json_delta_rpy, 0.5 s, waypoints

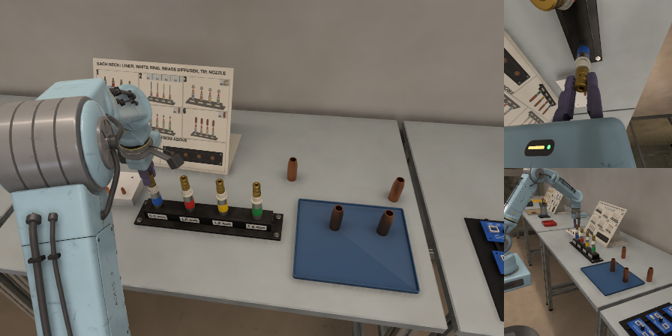R 585 117 147, 0 1 -100, -100 9 1, 17. Base. Camera 48 -173 717, 71 6 -70, 6 -100 -3

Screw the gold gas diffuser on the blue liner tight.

{"arm": {"position": {"x": 6.3, "y": 6.5, "z": -1.1}, "rotation": {"roll": -1.0, "pitch": 0.1, "yaw": -64.4}, "grip": 0.02}, "base": {"forward": -0.1, "left": -0.4, "turn_left": 0.0}}
